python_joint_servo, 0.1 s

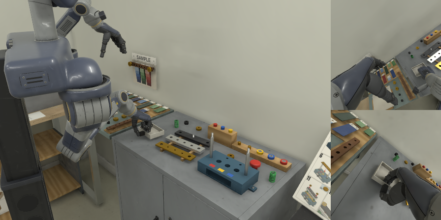R joints -93 46 54 70 -57 -69 36, 390 218 932, 0 0 -100, 99 15 0, 25, tips 15 28 124, 23 67 126, 6 67 125, -10 41 58, -21 41 53. L joints 93 102 -34 118 102 -106 47, 323 331 1303, 0 -1 -100, -97 -26 0, 96, tips 15 12 123, 21 -106 124, 4 -106 125, -13 -107 122, -28 -104 102. Torso joints 671. Base. Camera -36 -874 1555, 42 82 -40, 89 -46 -2
right.servo_j([-1.620, 0.801, 0.942, 1.229, -1.000, -1.200, 0.628])
right.gripper.move(0.025)
right.move_thumb(0.015, 0.028, 0.124)
right.move_index(0.023, 0.067, 0.126)
right.move_middle(0.006, 0.067, 0.125)
right.move_ring(-0.010, 0.041, 0.058)
right.move_little(-0.021, 0.041, 0.053)
left.servo_j([1.615, 1.776, -0.597, 2.062, 1.775, -1.856, 0.828])
left.gripper.move(0.096)
left.move_thumb(0.015, 0.012, 0.123)
left.move_index(0.021, -0.106, 0.124)
left.move_middle(0.004, -0.106, 0.125)
left.move_ring(-0.013, -0.107, 0.122)
left.move_little(-0.028, -0.104, 0.102)
torso.move(0.671)
base.move(0.000, 0.000, 0.000)

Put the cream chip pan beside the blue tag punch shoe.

right.servo_j([-1.633, 0.834, 0.935, 1.322, -0.997, -1.276, 0.543])
right.gripper.move(0.010)
right.move_thumb(0.019, 0.062, 0.110)
right.move_index(0.021, 0.049, 0.120)
right.move_middle(0.005, 0.052, 0.118)
right.move_ring(-0.010, 0.041, 0.057)
right.move_little(-0.021, 0.041, 0.052)
left.servo_j([1.616, 1.777, -0.596, 2.063, 1.775, -1.856, 0.829])
